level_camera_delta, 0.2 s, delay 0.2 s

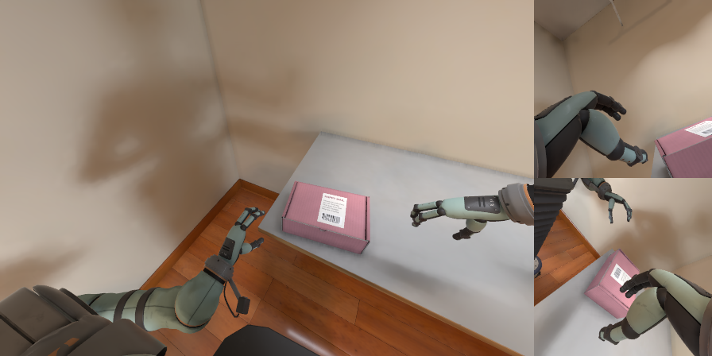R 339 380 212, 3 99 10, -86 -2 50, 60, tips 12 3 105, 18 76 105, 3 76 105. L -41 422 252, 60 47 64, -3 82 -57, 61, tips 12 -2 105, 18 -76 106, 3 -75 106. Base. Head 24 38. Camera 584, -4 70 71, 100 6 0

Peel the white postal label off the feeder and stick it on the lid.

done
